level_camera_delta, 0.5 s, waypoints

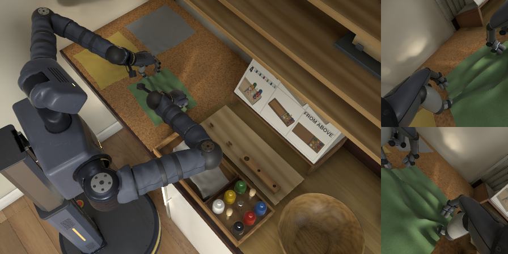R -63 1309 857, 3 100 4, 64 -5 77, 25, tips 15 26 125, 24 66 125, 6 66 125, -10 41 65, -21 39 59. L -172 1291 1020, 11 99 6, -86 13 -50, 30, tips 15 -24 124, 24 -69 125, 6 -70 125, -10 -40 66, -21 -40 59. Base. Camera 1332, 0 87 50, 100 0 0

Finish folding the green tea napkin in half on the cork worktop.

R529487511499500500504t500498500i500504500m500503500r500499501l500500500 L528501519497500506499t499500500i500500500m500501500r500500500l501500499 B500500500
